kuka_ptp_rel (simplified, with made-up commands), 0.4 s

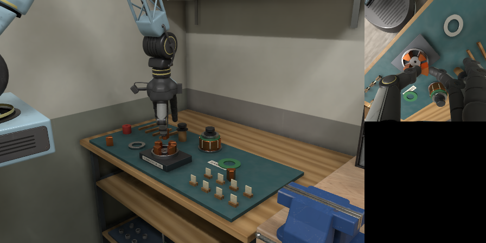R joints 6 30 11 126 -10 23 -36, 583 42 121, 3 3 -100, 66 75 4, 15, tips 0 -21 175, 30 99 175, 0 17 178, -30 99 175. Torso joints 588. Camera -25 -826 497, 59 74 -32, 78 -63 -3

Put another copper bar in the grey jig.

PTP_REL {A1 -0.15, A2 1.04, A3 -0.39, A4 -0.02, A5 -0.33, A6 -1.04, A7 0.09}
GRIP(0.3)
